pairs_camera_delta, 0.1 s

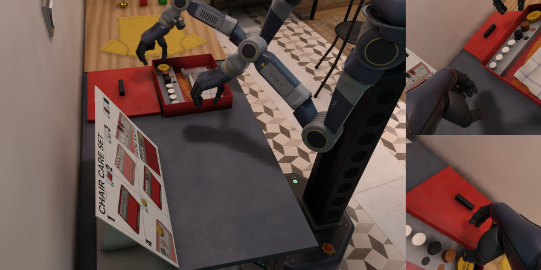R -181 -279 1373, -1 73 68, -96 17 -20, 51, tips 15 14 124, 23 79 126, 6 80 125, -10 40 66, -21 39 60. L 15 -113 1188, -6 72 69, 99 11 -2, 30, tips 15 -24 124, 21 -69 125, 4 -69 126, -13 -70 122, -27 -72 109. Base. Camera 1633, 3 -73 -69

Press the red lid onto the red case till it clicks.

R: position x=-41 y=+16 z=-14 rotation rx=-0.1 ry=+1.1 rz=+2.4 grip=-16 thumb thumb_x=+0 thumb_y=+9 thumb_z=+0 index index_x=+0 index_y=-7 index_z=+0 middle middle_x=+0 middle_y=-9 middle_z=+0 ring ring_x=+0 ring_y=+0 ring_z=+0 little little_x=+0 little_y=+0 little_z=+0 | L: position x=+13 y=+33 z=-38 rotation rx=-0.2 ry=-1.7 rz=-0.4 grip=+1 thumb thumb_x=+0 thumb_y=+1 thumb_z=+1 index index_x=+0 index_y=+0 index_z=+0 middle middle_x=+0 middle_y=+0 middle_z=+0 ring ring_x=+0 ring_y=+0 ring_z=+0 little little_x=+0 little_y=+0 little_z=+0 | base forward=+0 left=+0 turn_left=+0.0
